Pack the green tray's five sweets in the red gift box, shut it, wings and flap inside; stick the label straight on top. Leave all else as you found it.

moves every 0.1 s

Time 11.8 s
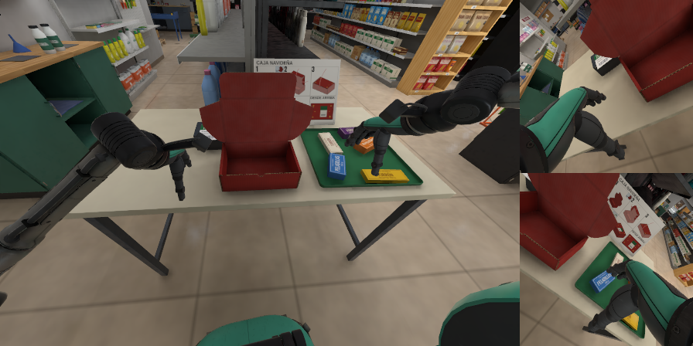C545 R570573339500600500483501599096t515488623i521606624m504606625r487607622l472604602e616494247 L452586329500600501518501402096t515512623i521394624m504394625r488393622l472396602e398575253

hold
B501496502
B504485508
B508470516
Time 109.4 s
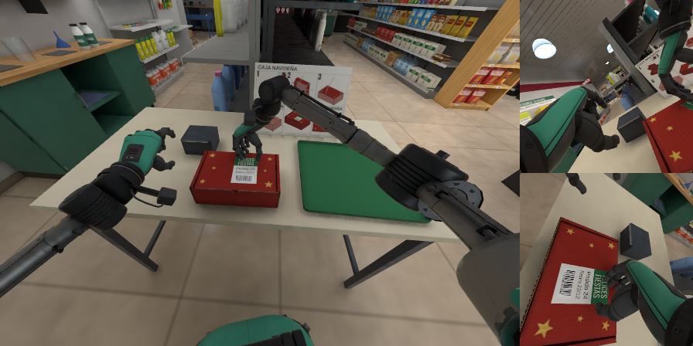C545 R495591358521597489413524542044t515520624i521581626m504577626r488575622l472577609e572555304 L443572343504564577497577436039t515490624i515416625m507456574r490460566l479461559e388577225

R513478495503502505500i500499500m500501499
R521481490505504509500t500493500i501500500m500504499r500506500l500506500
R526485488507505512500r500505500
R528487488508505513500t500494500i500502500m500505500r500506500l500504500e547504476
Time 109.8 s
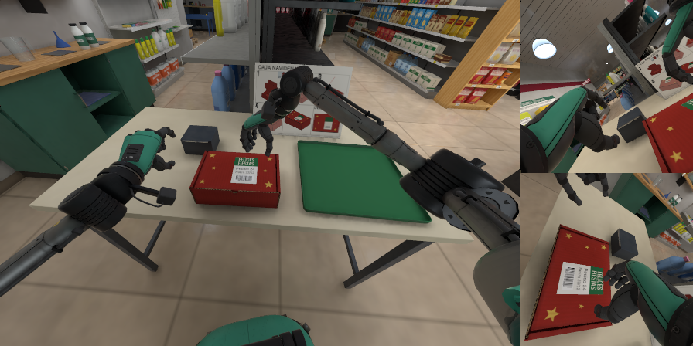C545 R501584355511599495413512547050t515515624i521581626m504580626r487579622l472582609e585556299 L443572343504564577497577436039t515490624i515416625m507456574r490460566l479461559e388577225

R528488489507505513500t500494500i500504500m500505500r500505500l501503500
R527488488507505512500r500504500l500505500
R527488488507504512500t500493500i500506500m500506500r500506500l500505500
R521490490505503510500l500503500
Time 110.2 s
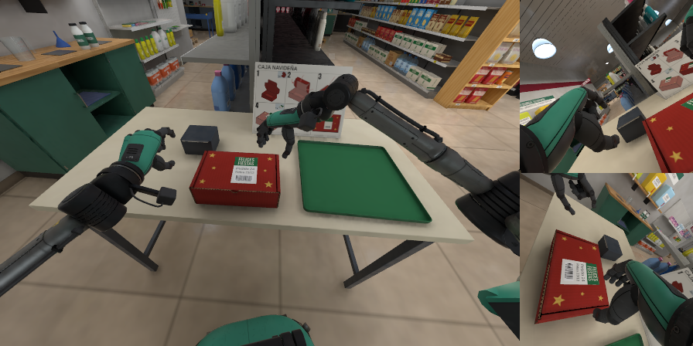C545 R513578350490599508417487554063t515508624i521586626m504586626r487586622l472589609e604556286 L443572343504564577497577436039t515490624i515416625m507456574r490460566l479461559e388577225

R511495495l500502499
Rl500502499
R499501501
hold
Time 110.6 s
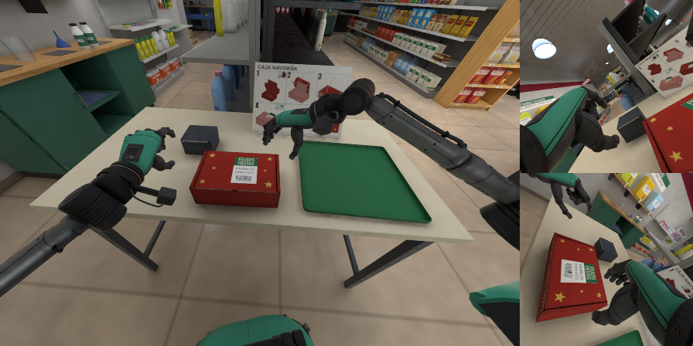C545 R516577349486599510418483555070t515504624i521589626m504589626r487589622l473588609e607555282 L443572343504564577497577436039t515490624i515416625m507456574r490460566l479461559e388577225

hold
hold
R501500500 L501499499
hold
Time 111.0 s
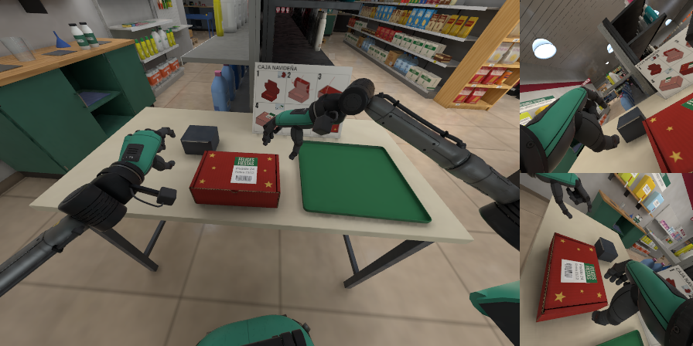C545 R516577349486599509418483555070t515504624i521589626m504589626r487589622l473588609e607555282 L443572343504564577497577436039t515490624i515416625m507456574r490460566l479461559e388577225

hold
hold
hold
hold
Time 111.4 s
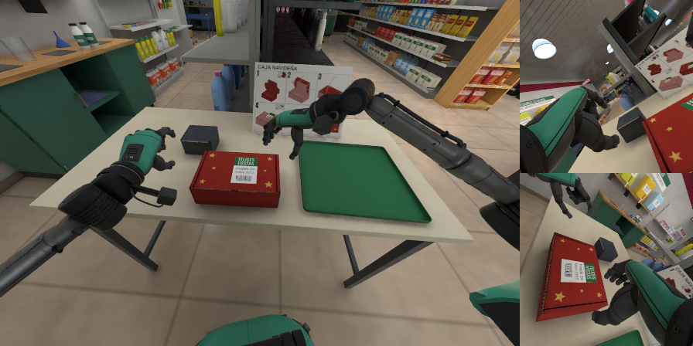C545 R516577349486599509418483555070t515504624i521589626m504589626r487589622l473588609e607555282 L443572342504564577497577436039t515490624i515416625m507456574r490460566l479461559e388577225

hold
hold
hold
hold
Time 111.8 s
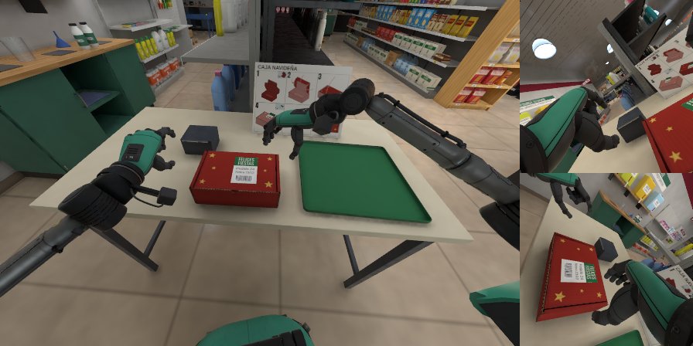C545 R516577349486599509418483555070t515504624i521589626m504589626r487589622l473588609e607555282 L443572342504564577497577436039t515490624i515416625m507456574r490460566l479461559e388577225

done
